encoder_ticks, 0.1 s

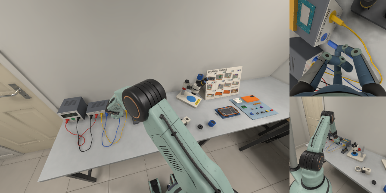R joints -32 44 88 -44 24 -111, 556 298 822, 41 0 -91, -91 1 -41, 10, tips 0 26 99, 6 2 145, -5 3 145. Torso joints 247. Base. Camera 54 192 1498, 70 -16 -70, -22 -98 0
1689,2548,3054,1543,2326,789,10,0,26,99,6,2,145,-5,3,145,247,0,0,2048

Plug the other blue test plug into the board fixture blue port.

1692,2556,3046,1545,2325,785,9,0,27,99,-4,0,140,4,2,140,247,0,0,2048
